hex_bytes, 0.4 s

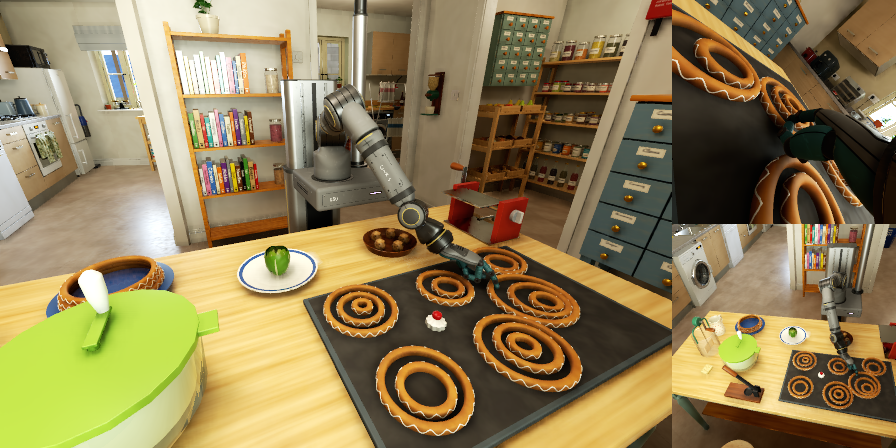R 313 424 579, 21 97 -14, 82 -25 -51, 0, tips 28 66 79, 24 93 102, 4 34 54. Base. Camera 433, 0 41 91, 100 1 0

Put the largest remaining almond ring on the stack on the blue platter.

8025AD765800800800FFF8008008008017F980E800800800800800800
